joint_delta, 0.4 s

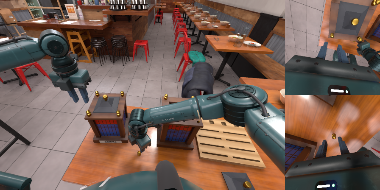R joints 82 -3 -116 86 -97 65 -41, 365 71 80, 0 -1 -100, -73 -68 1, 36. L joints 97 69 -89 115 96 -96 51, 398 307 318, 0 0 -100, 7 -100 0, 32. Torso joints 460. Base. Camera 112 14 635, 74 13 -66, 17 -99 0

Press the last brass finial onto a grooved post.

R479485487479482486509500 B500500500
